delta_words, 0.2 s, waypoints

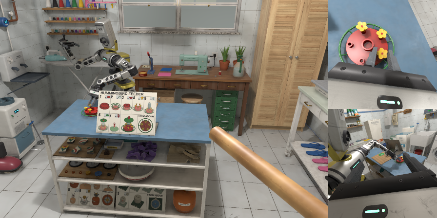R -882 435 2416, 72 7 -69, -69 -6 -72, 110. L -613 822 1879, -38 72 -58, -83 1 55, 29. Base. Camera 880, 0 42 91, 100 0 0

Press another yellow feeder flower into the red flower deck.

R left 1 near 2 tipaway 0 L down 1 near 1 tipaway 1 tipright 1 close 29 B500500500
